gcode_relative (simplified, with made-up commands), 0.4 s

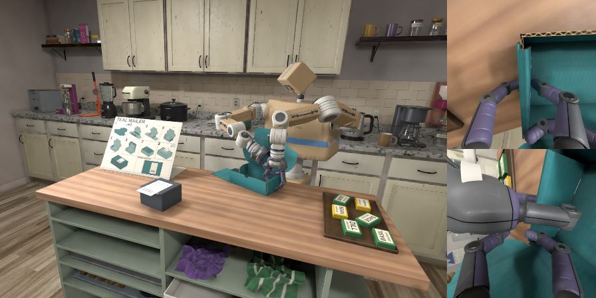R 413 104 89, -8 87 -48, 5 -48 -87, 25, tips 0 -28 146, 0 13 142. L 460 107 24, -5 0 -100, -4 -100 0, 15, tips 0 23 144, 0 -8 145. Base. Camera 1370 550 468, -74 -61 -27, -64 77 3

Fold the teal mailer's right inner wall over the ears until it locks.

T1 G91 G1 X0.0 Y0.0 Z0.0 A0.0 B0.0 C0.0 S82.9
T1 M100 (index) 0.0 5.0 -2.0
T2 G91 G1 X0.0 Y0.0 Z0.0 A0.0 B0.0 C0.0 S0.0
T2 M100 (index) 0.0 1.2 -1.4
